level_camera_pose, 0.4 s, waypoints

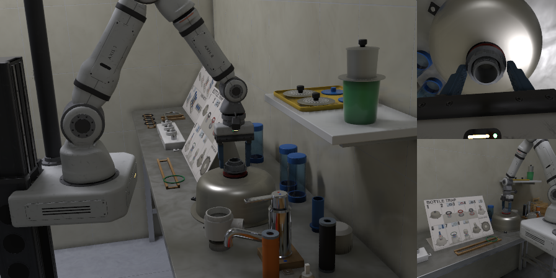R 54 504 1461, -1 100 0, -99 -1 -12, 67. Base. Camera 1450, -1 28 96, 100 5 0
R514626615499600500401499488067 B500500500

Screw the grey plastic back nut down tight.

R514626615499600500449499414067 B501500500
